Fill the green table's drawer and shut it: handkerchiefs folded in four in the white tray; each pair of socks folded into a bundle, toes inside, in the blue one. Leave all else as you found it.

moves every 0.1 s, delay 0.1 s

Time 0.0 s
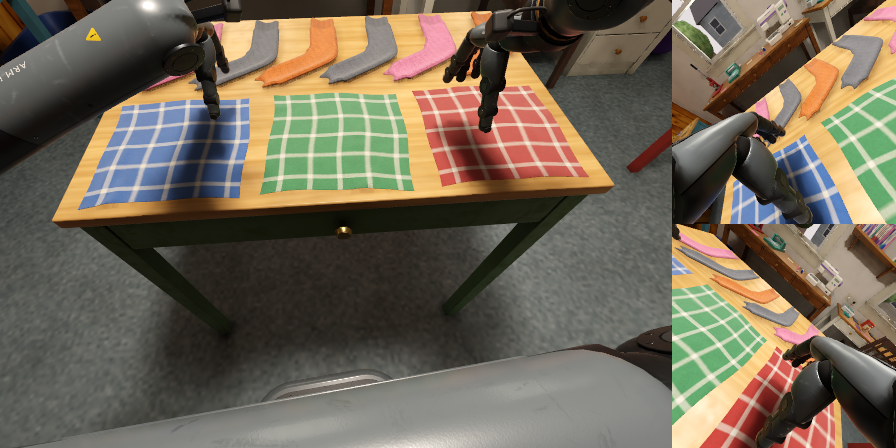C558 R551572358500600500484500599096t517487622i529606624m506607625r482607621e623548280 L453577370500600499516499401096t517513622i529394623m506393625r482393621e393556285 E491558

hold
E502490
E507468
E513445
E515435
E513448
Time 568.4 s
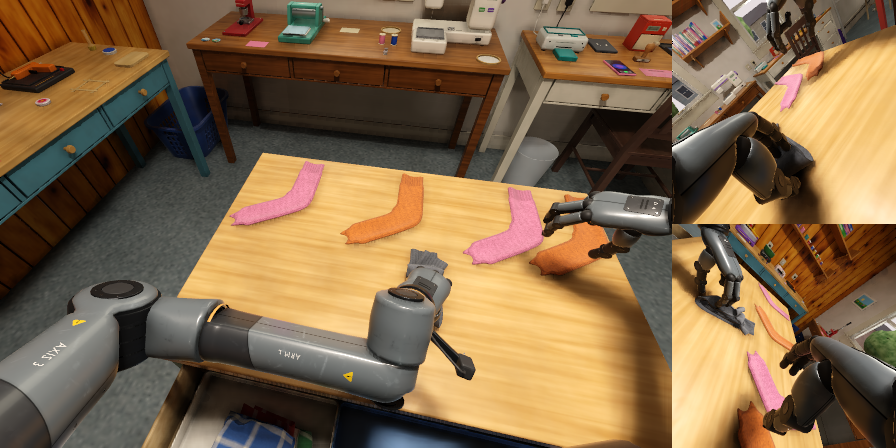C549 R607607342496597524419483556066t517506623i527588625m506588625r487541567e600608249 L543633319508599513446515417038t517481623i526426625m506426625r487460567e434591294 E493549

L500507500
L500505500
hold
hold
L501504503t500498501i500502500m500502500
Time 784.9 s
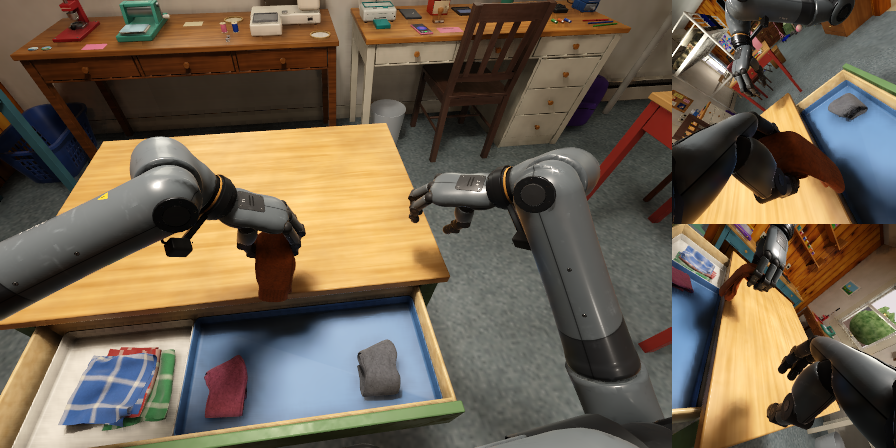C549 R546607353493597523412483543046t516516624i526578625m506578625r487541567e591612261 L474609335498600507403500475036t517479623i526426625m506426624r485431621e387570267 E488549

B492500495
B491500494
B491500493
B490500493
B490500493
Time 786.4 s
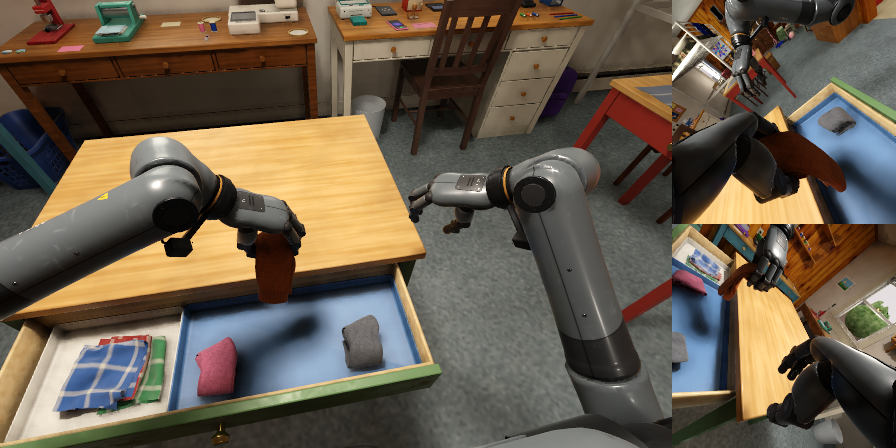C549 R546607352493597523412483543046t516516624i526578625m506578625r487541567e591612261 L474609335498600507403500475036t517479623i526426625m506426624r485431621e387570267 E488549

B496500498
B493500496
B492500495
B494500496
hold
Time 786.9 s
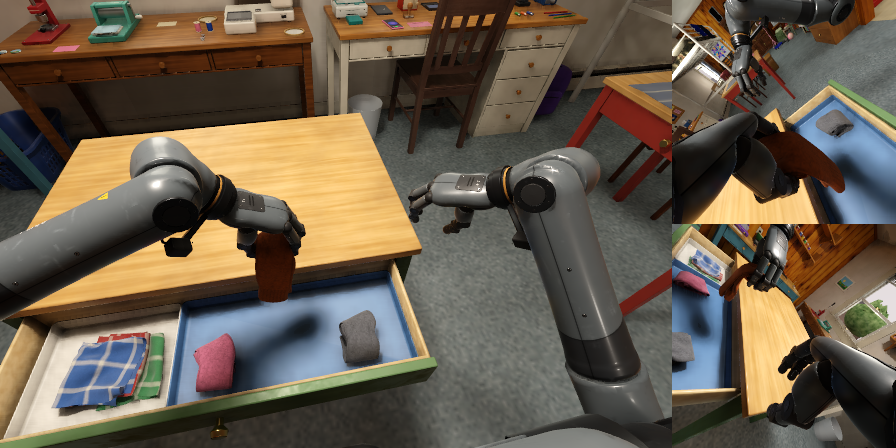C549 R546607353493597523412483543046t516516624i526578625m506578625r487541567e591612261 L474609335498600507403500475036t517479623i526426625m506426624r485431621e387570268 E488549

hold
hold
hold
hold
hold
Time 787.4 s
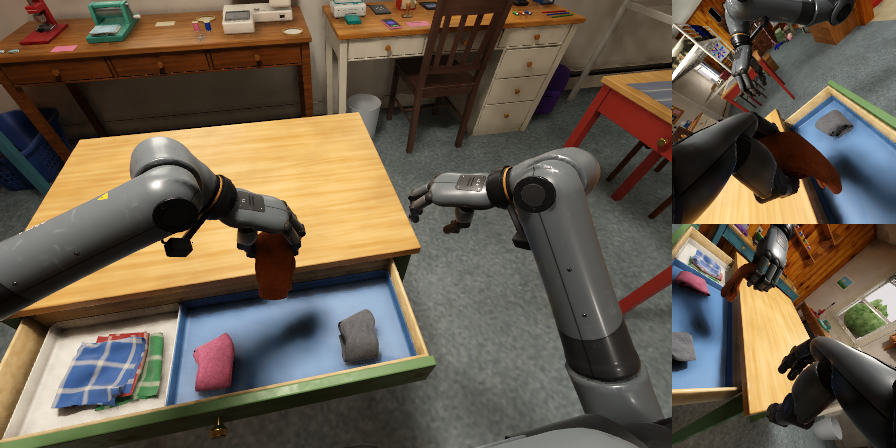C549 R546607352493597523412483543046t516516624i526578625m506578625r487541567e591612261 L475609335498600507403500475036t517479623i526426625m506426624r485431621e387570267 E488549

E501501
E513514
E532536
E546553
E544551
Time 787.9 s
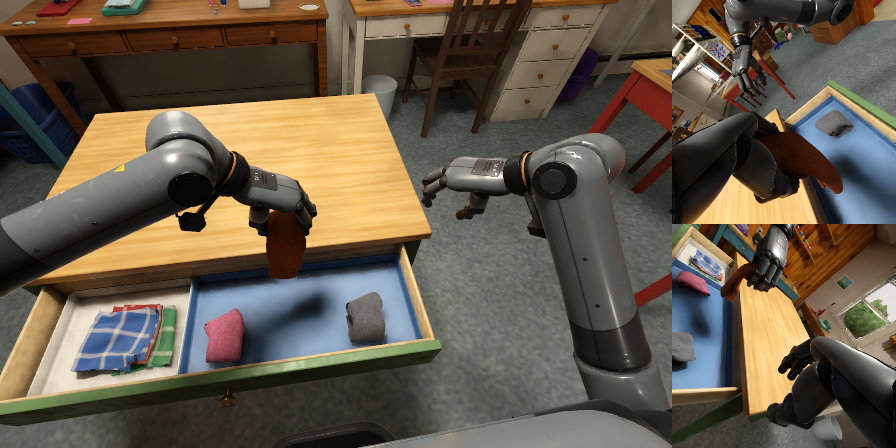C555 R558606349495597524416483552046t516516624i526578625m506578625r487541567e593611254 L485607339499600507401500485036t517479623i526426625m506426624r485431621e391569281 E494555

hold
hold
hold
hold
hold
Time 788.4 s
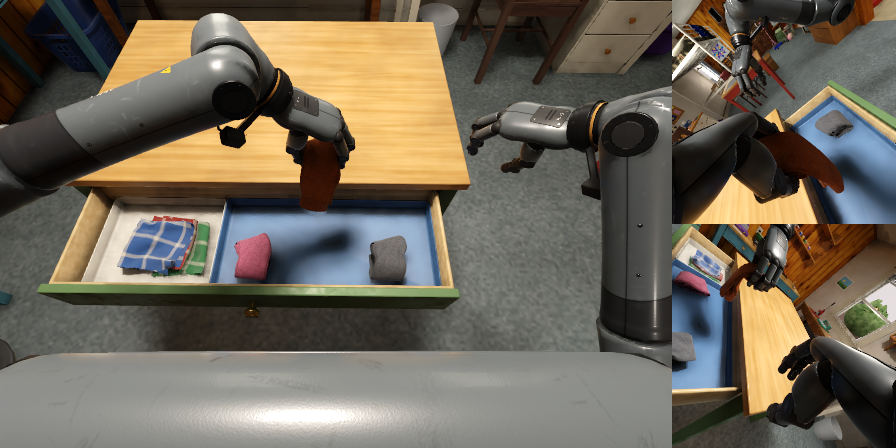C562 R569604345497597524422483560046t516516624i526578625m506578625r487541567e595609246 L495606343500600507400500495036t517479623i526426625m506426624r485431621e396567293 E500562

hold
hold
hold
hold
hold
